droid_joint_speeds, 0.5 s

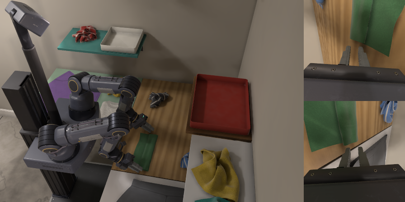R joints -15 78 -4 124 -156 72 81, 441 -96 783, 77 -2 -64, 64 -4 77, 19. L joints -20 81 -36 126 -5 -70 -71, 459 197 781, 76 -6 -64, -64 4 -77, 19. Torso joints 568. Base. Camera 681 -927 2154, -13 70 -70, 99 16 -2

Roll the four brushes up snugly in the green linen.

[-0.03, -0.28, 0.07, 0.11, 0.19, -0.42, -0.17, 0.82, -0.11, -0.29, -0.06, 0.12, -0.21, 0.46, 0.06, 0.82, -0.001, 0.000, 0.000, 0.000]
